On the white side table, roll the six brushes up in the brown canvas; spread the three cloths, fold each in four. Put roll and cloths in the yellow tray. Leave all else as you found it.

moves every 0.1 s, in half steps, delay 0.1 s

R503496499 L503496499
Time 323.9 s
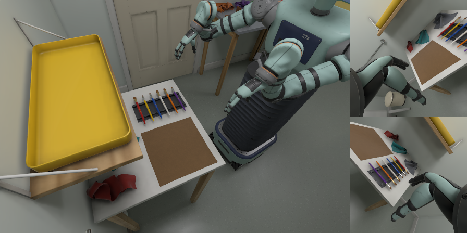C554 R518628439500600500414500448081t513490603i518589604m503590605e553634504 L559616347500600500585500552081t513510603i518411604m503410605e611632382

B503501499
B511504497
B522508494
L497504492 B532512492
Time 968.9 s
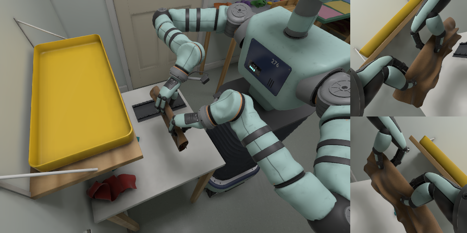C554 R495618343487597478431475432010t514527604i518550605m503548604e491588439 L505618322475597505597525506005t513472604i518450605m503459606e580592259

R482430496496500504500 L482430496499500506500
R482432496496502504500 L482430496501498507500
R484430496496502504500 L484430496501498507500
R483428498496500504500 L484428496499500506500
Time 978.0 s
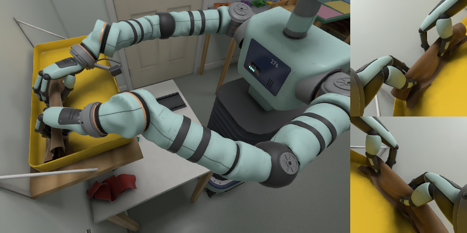C554 R429582319461580454442440446010t513526605i518549605m503548605e493581415 L439582297440580501580560507004t513471605i518451605m503459606e553583282

R514500507 L515500505
R514500507 L514498507
R516498508 L516498508
R517498506501500498500 L516500508
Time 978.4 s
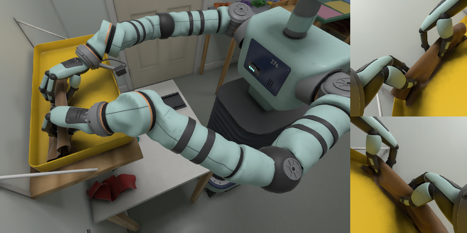C554 R432583320461580454442440446010t513526605i518549605m503548605e492582418 L441583298440580501580560507004t513471605i518451605m503459606e554584280

R517500506 L516500508501502498500
R516500508504498497500 L516500508
R516498508 L516498508500500496500
R517498506501500498500 L516498508
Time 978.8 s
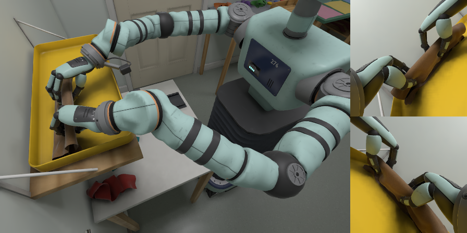C554 R435583322462581455441442444010t513526605i518549605m503548605e492583420 L444584300441581502581559507004t513471605i518451605m503459606e556585278

R514498507502500496500 L514498507501500498500
R513498506504500497500 L514498507501500498500
R513498504 L513498504500500496500
R512498504501500498500 L510498503
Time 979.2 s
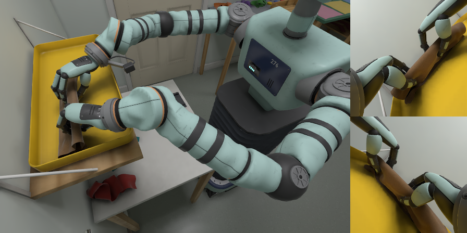C554 R437584323464582456440443444010t513526605i518549605m503548605e492583422 L447584301443582502582557508004t513471605i518451605m503459606e557585277

R509496504501500498500 L507498504
hold
hold
L504496502
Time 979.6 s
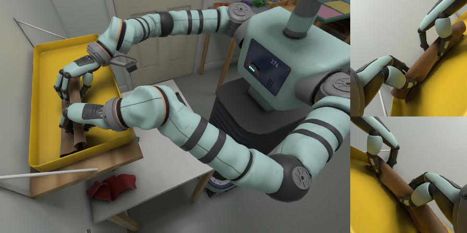C554 R438584323464583457439444443010t513526605i518549605m503548605e492583423 L448584301444583502582556507004t513471605i518451605m503459606e557585276

hold
hold
hold
R505498503501500498500 L505498503501500498500
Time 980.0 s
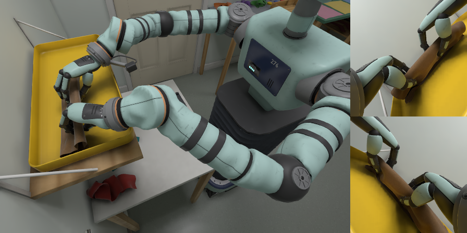C554 R438584323464583457439444443010t513526605i518549605m503548605e492583423 L448584301444583502583556507004t513471605i518451605m503459606e557585276

R509498504504500497500 L509498504500500496500
R512498504504500497500 L513498504500500496500
R513498504504498496500 L515498505501502494500
R515498505505498494500 L515498505500502491500
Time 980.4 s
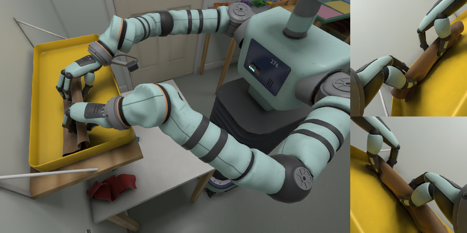C554 R440585324466584458438447442010t513526605i518549605m503548605e491582423 L450584302446584503584553507004t513471605i518451605m503459606e558585276

R518498504506500492500 L515498505500500491500
R518500504508500493500 L516500504501500489500
R517502506508498493500 L518500504501502489500
R517500506508498493500 L517500506501502489500
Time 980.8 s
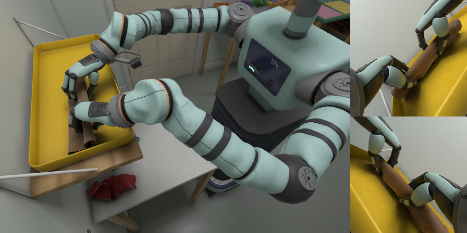C554 R443585325471588463436453439010t513526605i518549605m503548605e491581423 L453585303453588503588547507004t513471605i518451605m503459606e558583275

R517498506508498493500 L516500508502500487500
R517500506509500491500 L516498508502500487500
R514500507509500491500 L514498507501502489500
R513500506508498493500 L513500506499502488500
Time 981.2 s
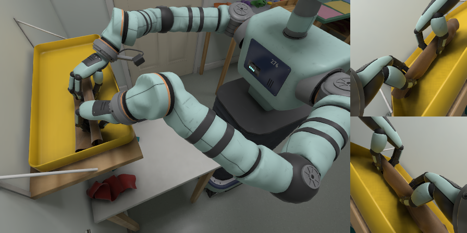C554 R446586326477592468434461436010t514526605i518549605m503548605e492579423 L456586304461592504592539507004t513471605i518451605m503459606e558581275

R513500504508498493500 L513500506500500487500
R515498505509500491500 L514500507502500487500
R515500505510500489500 L514500507502502487500
R513502504510498489500 L513498506501502485500
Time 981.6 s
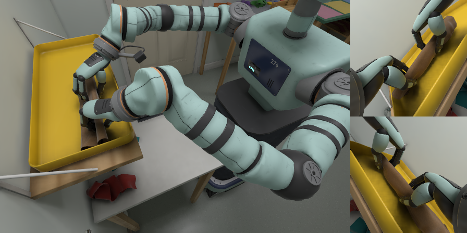C554 R449587327483595474432470433010t514526605i518550605m503548605e492577422 L459587305470595505595530507004t513472605i518451605m503459606e558579276

R513500504510498489500 L513500506501500485500
R513500506512498490500 L513500506501500485500
R513502506512500490500 L513498506500502487500
R512502504509500491500 L511498505499502488500
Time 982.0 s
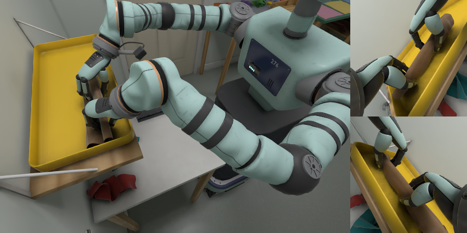C554 R451587328491598482431481431011t514526605i518550605m503548605e492574420 L461588306481598506598519506005t513472605i518451605m503459606e556577277

R509504504509500491500 L509500504501500489500
R507506504508498493500 L506500505500500491500
R505506503504498496500 L504498504499500493500
R504506502502500496500
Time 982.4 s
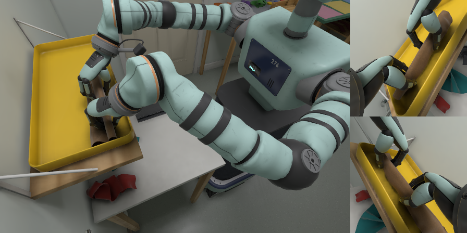C554 R453587329497599487430488429011t514525605i518551605m503547605e493572417 L463588307488599506599512505005t513472605i518451605m503459606e555575279

hold
hold
hold
hold
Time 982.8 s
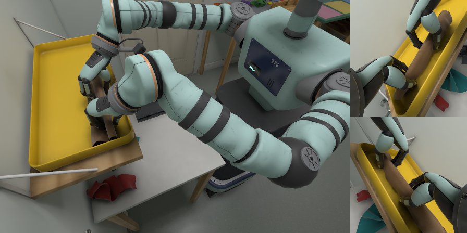C554 R453587329497599487430489430011t514525605i518551605m503547604e493572417 L463588307489599506599510506005t513472605i518451605m503459606e555574279

L500498500
hold
hold
hold
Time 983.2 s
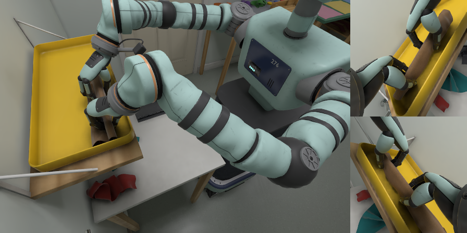C554 R453587329497599487430489430011t514525605i518551605m503547604e493572417 L463589307489599506599511506005t513472605i518451605m503459605e555574280

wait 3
R502504501503500499500 L500496500
R502502501t499501500i500499500m500502501 L500496500501500498500t500499500i500500501m500498500
R502500501502500496500t499500500i500502500m500505501 Lt500501500i500498500m500493500
R502500501502500496500m500506501 L502494501501500498500t500499500i500499500m500492500
